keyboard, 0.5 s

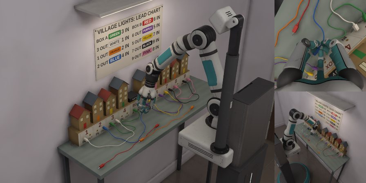R 54 1290 2005, -20 96 -19, -59 3 81, 17, tips 0 -16 147, 15 -5 147, 9 13 147, -9 15 147, -16 -7 147. Base. Camera 2229, 1 50 86, 100 -1 0

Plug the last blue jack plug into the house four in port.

> a23 f2 s14 i9 q34 l1 x4 ring 0 -2 0 little 1 1 -1
